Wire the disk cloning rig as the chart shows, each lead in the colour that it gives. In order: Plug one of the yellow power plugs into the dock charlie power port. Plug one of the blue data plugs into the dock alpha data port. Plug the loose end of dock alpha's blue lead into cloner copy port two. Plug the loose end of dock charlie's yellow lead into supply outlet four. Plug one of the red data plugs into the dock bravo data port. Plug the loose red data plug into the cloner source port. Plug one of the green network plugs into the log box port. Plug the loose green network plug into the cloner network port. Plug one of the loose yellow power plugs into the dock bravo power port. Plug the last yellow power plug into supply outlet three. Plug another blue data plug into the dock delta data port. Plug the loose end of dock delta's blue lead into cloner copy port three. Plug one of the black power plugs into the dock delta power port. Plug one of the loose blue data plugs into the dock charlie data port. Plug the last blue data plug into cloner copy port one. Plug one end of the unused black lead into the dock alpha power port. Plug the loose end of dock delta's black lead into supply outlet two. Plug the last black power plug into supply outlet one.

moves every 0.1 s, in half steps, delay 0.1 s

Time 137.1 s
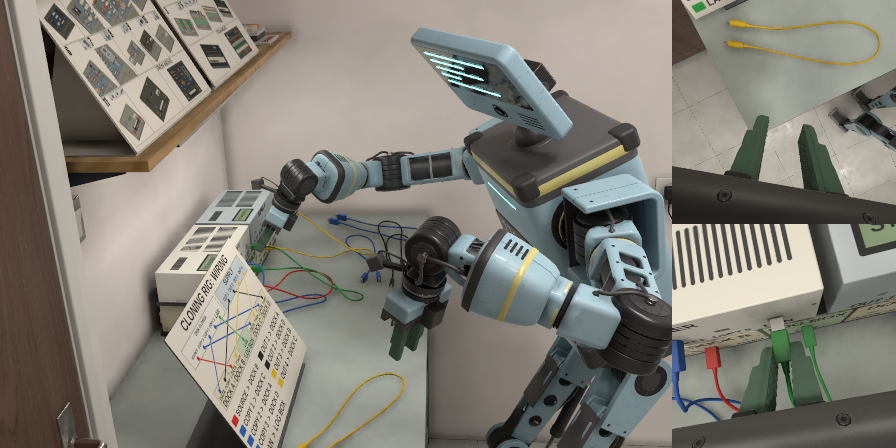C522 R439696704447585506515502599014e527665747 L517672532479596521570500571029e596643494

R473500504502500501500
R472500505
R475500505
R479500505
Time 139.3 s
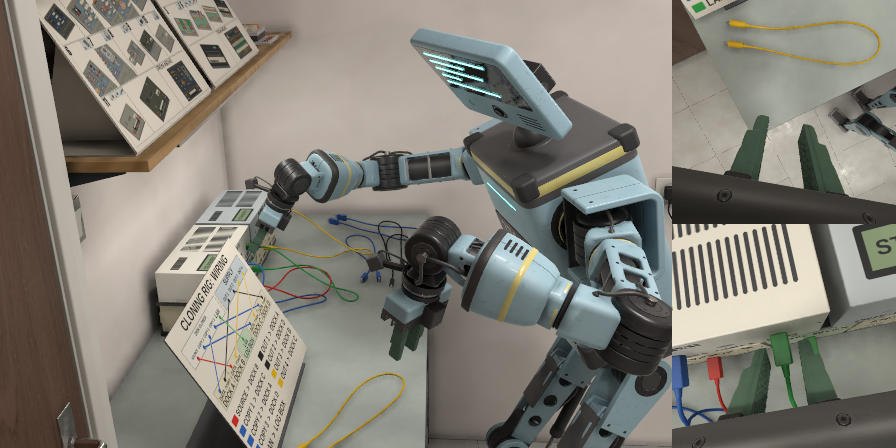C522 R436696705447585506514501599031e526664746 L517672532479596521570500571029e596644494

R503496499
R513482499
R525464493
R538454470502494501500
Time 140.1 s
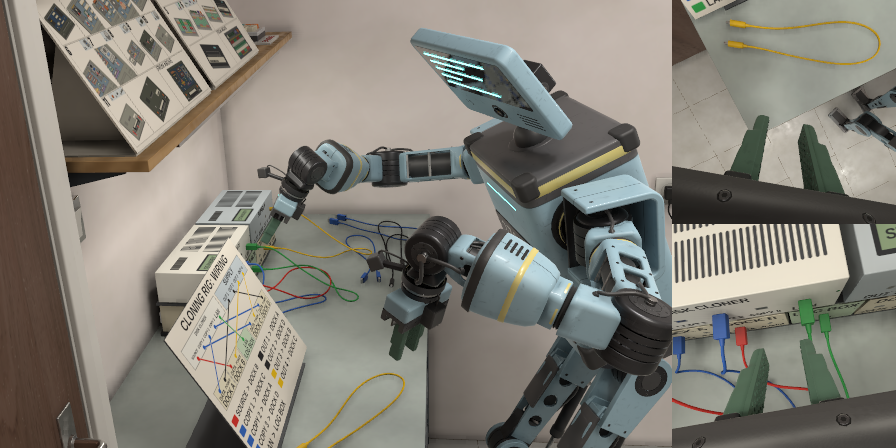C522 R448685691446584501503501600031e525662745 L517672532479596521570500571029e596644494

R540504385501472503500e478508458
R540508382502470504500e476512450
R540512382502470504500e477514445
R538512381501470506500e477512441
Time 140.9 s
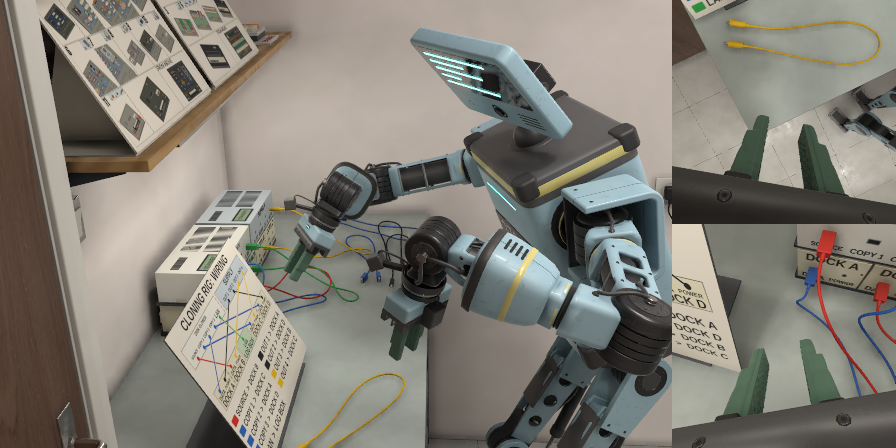C522 R465689640444580480462496592031e515667720 L517672532479596521570500571029e596643494

R538510381502472508500e488502426
R540512382503470509500e490498423
R540510382502472511497e494500421
R540512382500472510500
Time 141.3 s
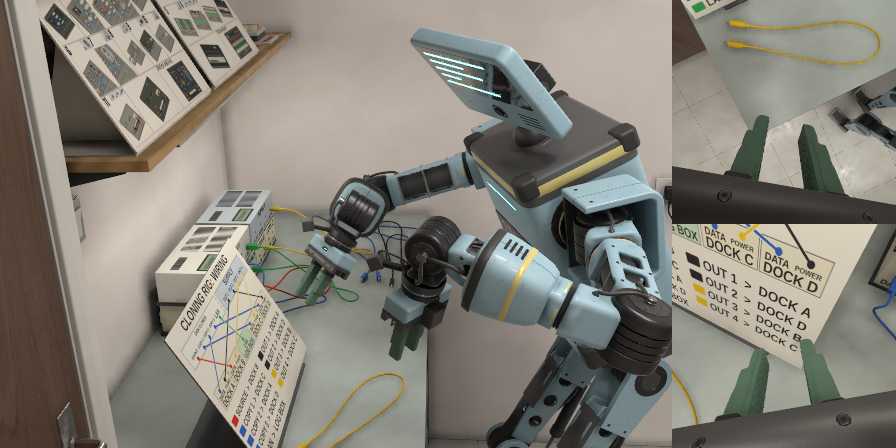C522 R474691615444577470444491582031e513667703 L517672532479596521570500571029e596644494

R539508383502472511500
R538508388502474511500
R536508394502476511500e511494423
R530508414500480510500e511492437
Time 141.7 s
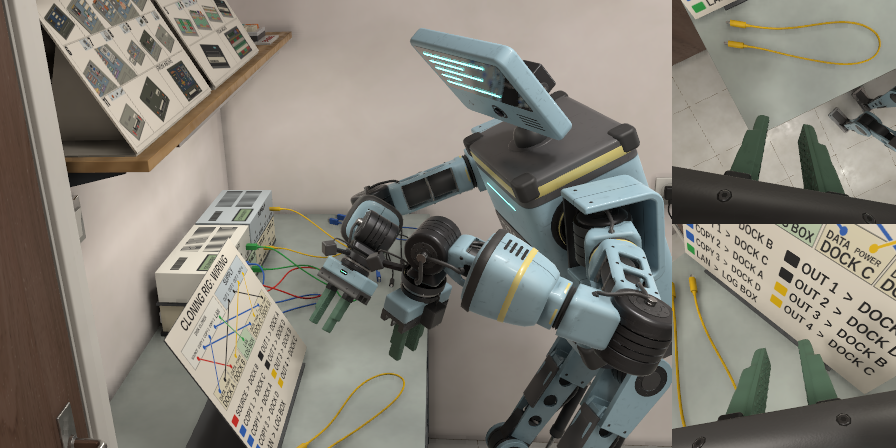C522 R482693590445573460430485569028e515667685 L517672532479596521570500571029e596644494

R521504437500486507500
R513504467499492504500
hold
R499500502
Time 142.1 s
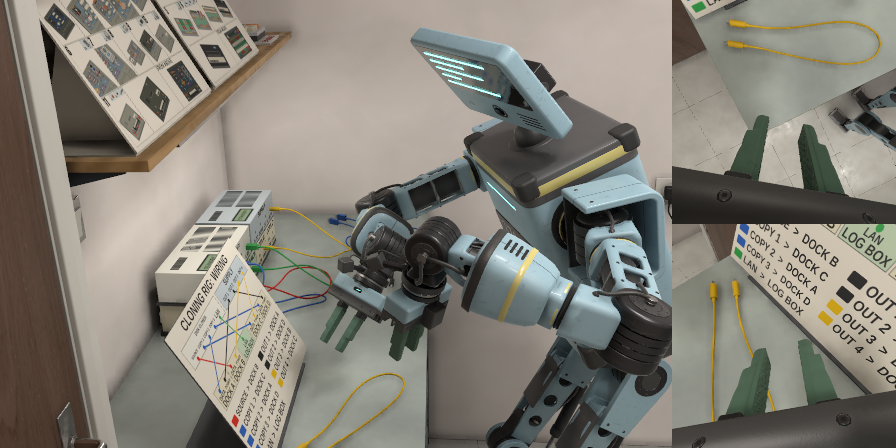C522 R486694578445571456425481563028e516667678 L517672532479596521570500571029e596643494

hold
hold
hold
B500502500
B502507500
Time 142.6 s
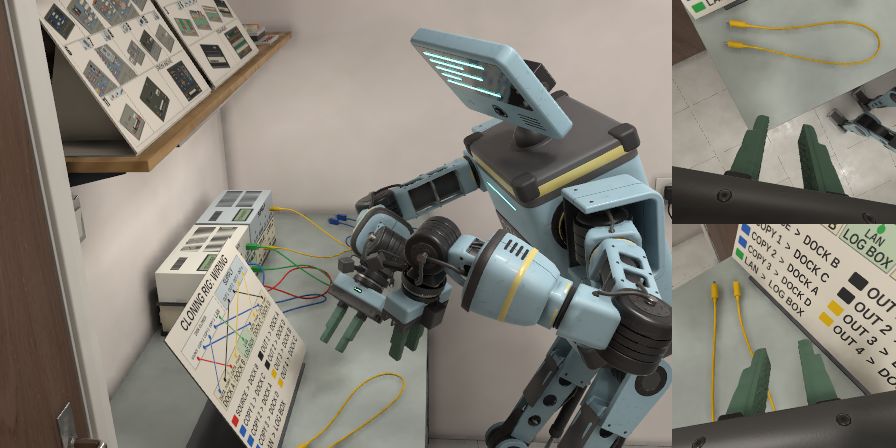C522 R486694578445571455425481563028e516667678 L517672532479596521570500571029e596643494

B504514500
B506521500
B507527500
B508531500
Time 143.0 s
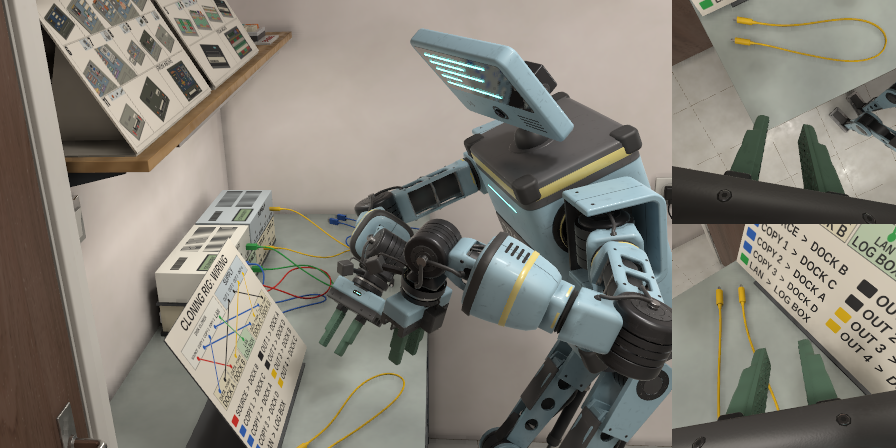C522 R485694572445571455425481563028e515667670 L516672526479596521570500571029e595643485

R501500498 B508533500
B508533500
B508531500
B507528500
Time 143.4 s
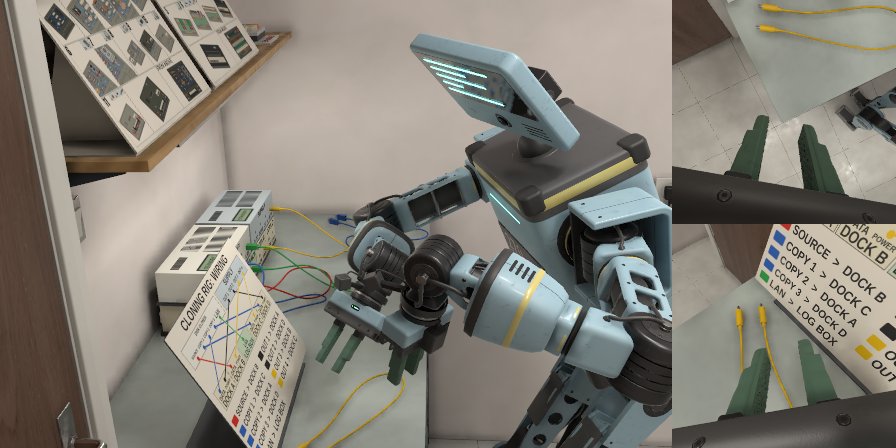C522 R484694557445571455425481563028e514667656 L515672511479596521570500571029e594643471

B506523500
B504516500
B502508500
hold
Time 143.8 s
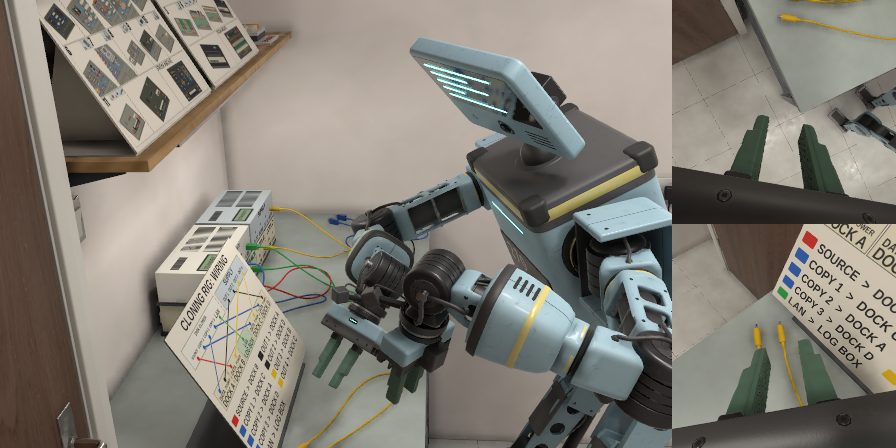C522 R483694547445571456425481563028e513667648 L514672501479596521570500571029e593643463

R499498504500500500500
hold
hold
hold
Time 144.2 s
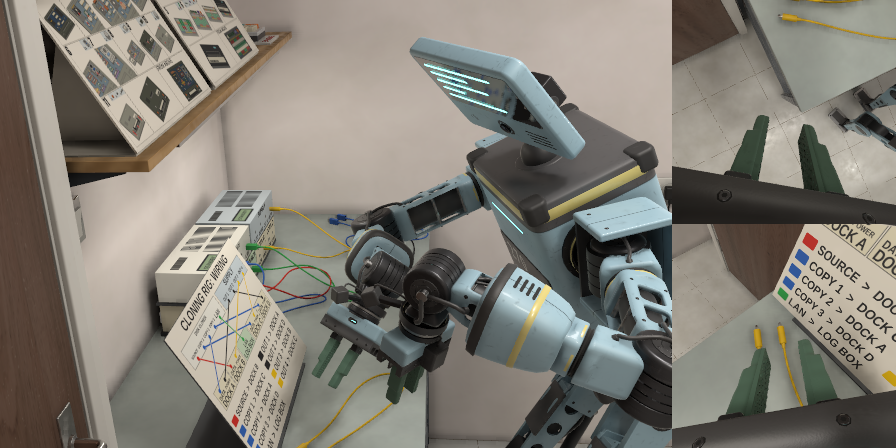C522 R483694548445571456425481563028e513667648 L514672502479596521570500571029e593643464

hold
hold
R497520498
R493542493
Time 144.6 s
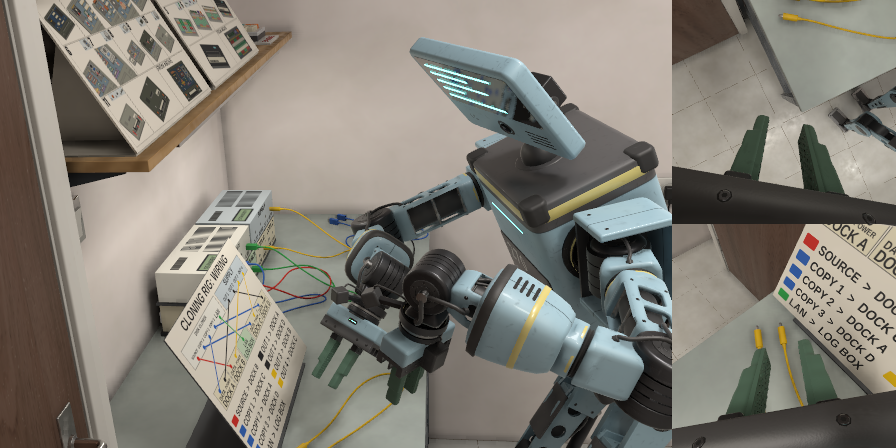C522 R483694548445571456425481563028e513667648 L514672502479596521570500571029e593643464

R489560488
R486566488
R490560490
R493544493
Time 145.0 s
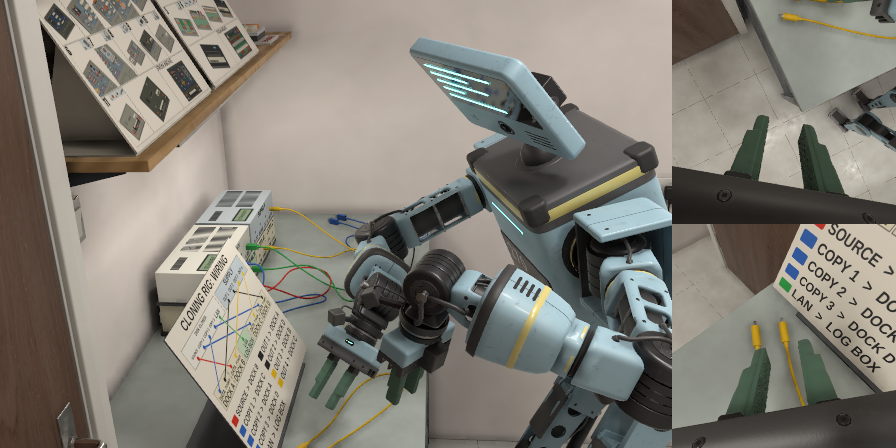C522 R480707546445571456425481563028e516674646 L514672502479596521570500571029e593643464

R496522495
R498508499
hold
hold
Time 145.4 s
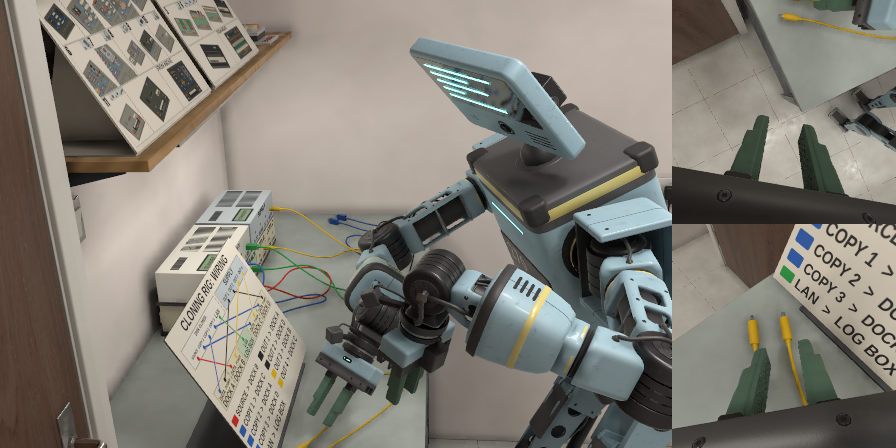C522 R479711545445571456425481563028e517675645 L514672502479596521570500571029e593643464

R487514491500500500497
R474530482500502500495
R467540477e511502469
R469540479498502499500e513502470
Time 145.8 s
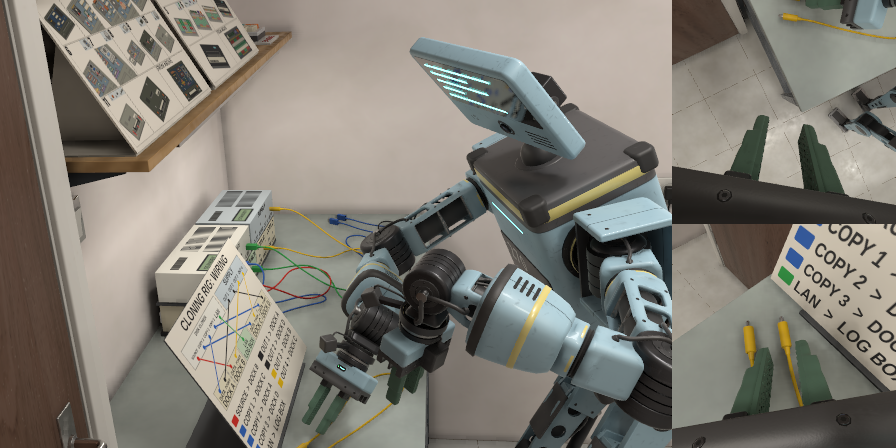C522 R475717542445571456425481564023e519676641 L514672502479596521570500571029e593644464

R475532483
R485520490500500500500
R495510494
hold
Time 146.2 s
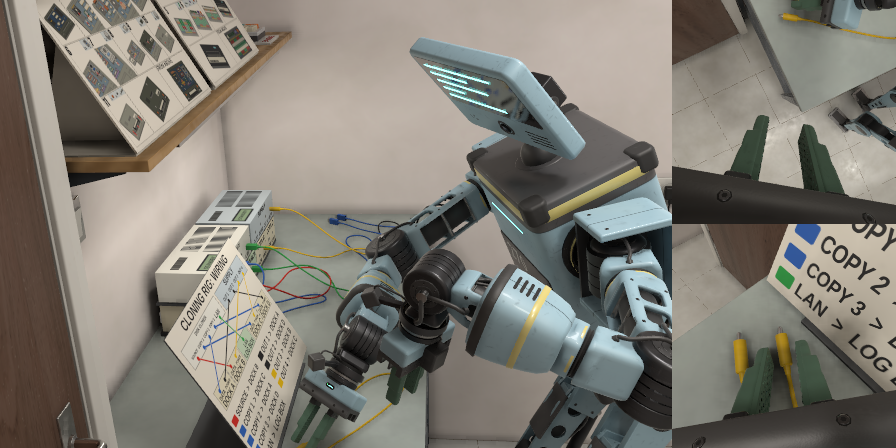C522 R471722539445571456425481564023e521676637 L514672502479596521570500571029e593643464

hold
R498504499500500500477
hold
hold
hold
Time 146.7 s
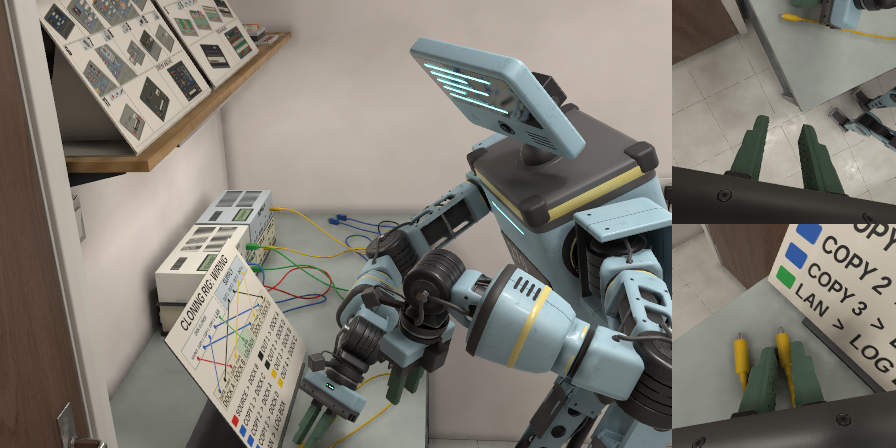C522 R471722539445571456425481564011e521676637 L514672502479596521570500571029e593643464

hold
hold
R498480499
R499458502
R500434507500502500500
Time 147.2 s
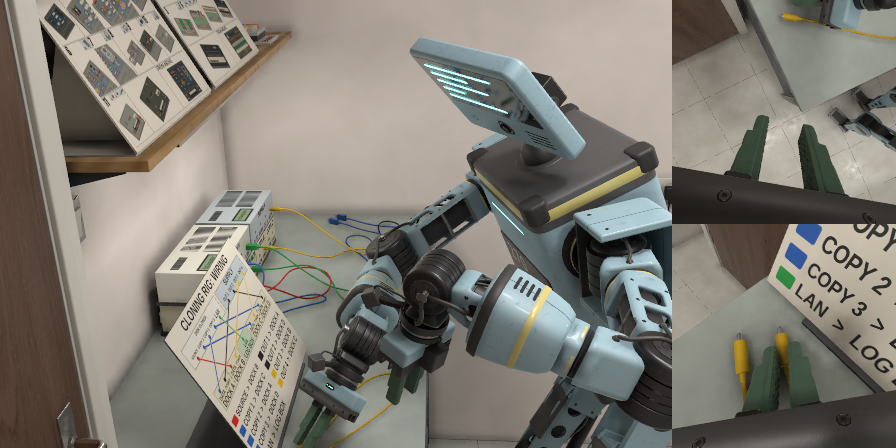C522 R471719539445571456425481564010e520674638 L514672502479596521570500571029e593643464

R499426519498504499500
R496428545499508497500e472470541
R492440572501512496500e468476561
R490454593499518494500e471488577
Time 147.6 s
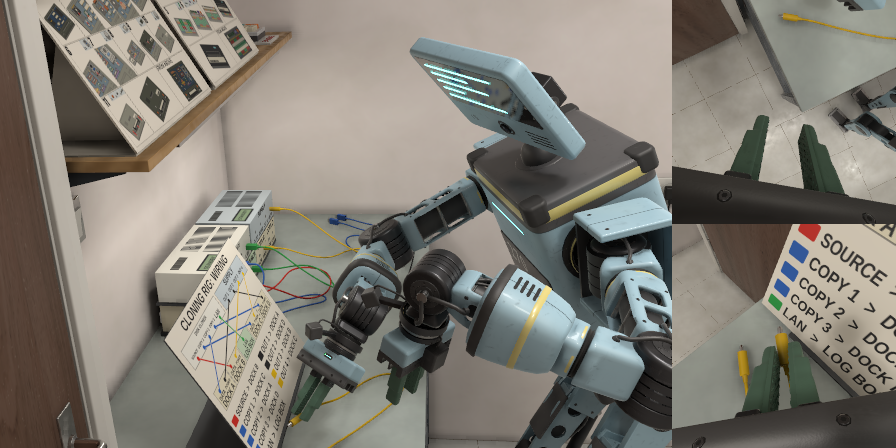C522 R471704546444571458428482567010e514669646 L514672502479596521570500571029e593643464

R491466605496520495500e477498586
R490474617496522495500e484502594
R491480622499522494500e490502595
R489486626499524494500e497504597
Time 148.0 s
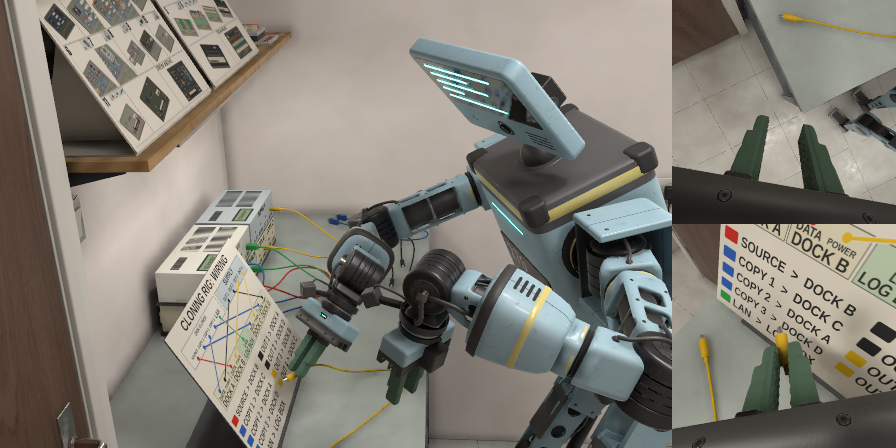C522 R469697569441573465438487577010e511669666 L514672502479596521570500571029e593643464

R489486626498524496500e502502596
R489486626498524496500e508500598
R491486627498524496500e514498597
R491488627495526497500e519498596
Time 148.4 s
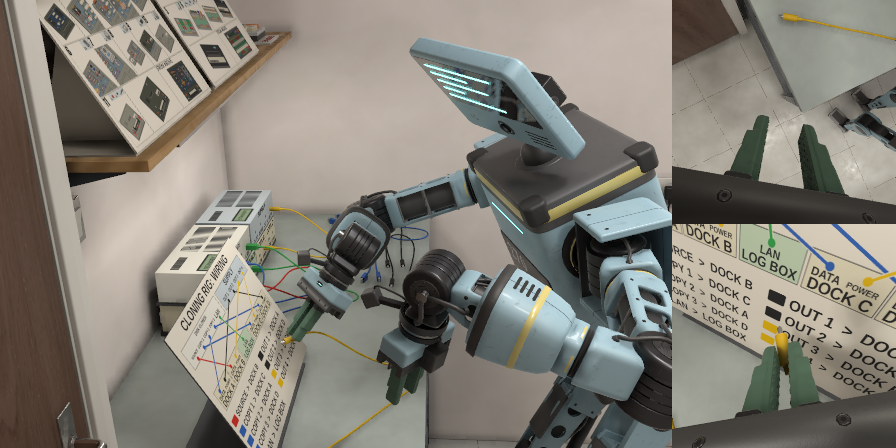C522 R466693596438574474452490587010e512669686 L514672502479596521570500571029e593643464

R491488627495526497500e525496595
R489484626497524498500e530492594
R489484626498524499500e536488590
R490486624496524499500e541486589
